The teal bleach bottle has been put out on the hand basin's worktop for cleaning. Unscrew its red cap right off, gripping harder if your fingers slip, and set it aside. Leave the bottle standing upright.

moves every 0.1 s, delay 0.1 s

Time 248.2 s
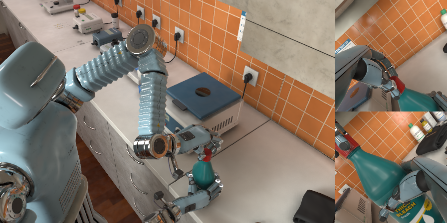C541 R529712402496510599600499504069t516549628i524633628m506635627r488637622l473651607e427723322 L531679399517598513422521441031t516434627i525387628m506388628r489395623l472392606e485600432

L501500502500514501500t500503500i500496500m500496500r500495500l500495500
L501500501500526500500t500509501i500492500m500491500r500486500l500487499
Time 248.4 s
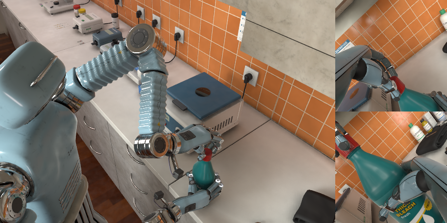C541 R529712403496510599600499505067t516550629i524633628m506635627r489637622l473650607e427723322 L531679399517598511417521449034t516436627i525385628m506385628r489393623l472390606e484600436

L501501502499538500500i500494500r500486500l500488499e482496560
L499501503499544501500t500507501i500497500m500497500l500491500
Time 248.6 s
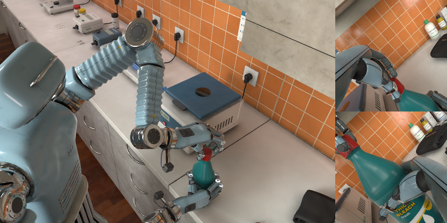C541 R529712403495510599600499505067t516550629i525633628m506635627r489637622l473649608e427723322 L532679399520598506406521473046t516442628i525380628m506379628r489383623l472381606e480599448

L498501503499544501500t500503500
L499500502499541500500t500500499e462517571
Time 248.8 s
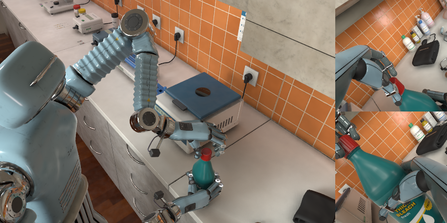C541 R529712403496510599600499505067t516550629i525633628m506634627r489637623l473649608e427723322 L531679400520598499402520505049t516445628i525380628m506379628r489379623l472377606e473601465

L499500501499537500500t500498500i500501500e463521559
L500499501499534500500t500497500
